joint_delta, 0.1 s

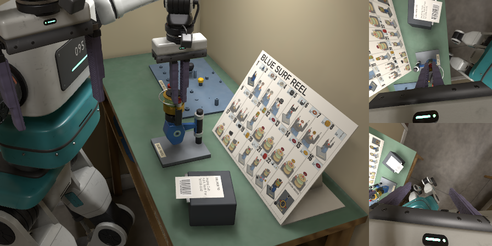R joints 164 61 -110 116 143 -115 100, 243 -279 405, 0 0 -100, -63 -78 0, 128. L joints 106 35 -86 117 108 -95 24, 358 110 213, 0 0 -100, -85 -52 0, 12. Torso joints 319. Base. Camera 553 -786 757, -16 81 -56, 98 20 1

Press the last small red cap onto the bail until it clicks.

R500499500499501500500500 L500501499502502497500488 B500500500
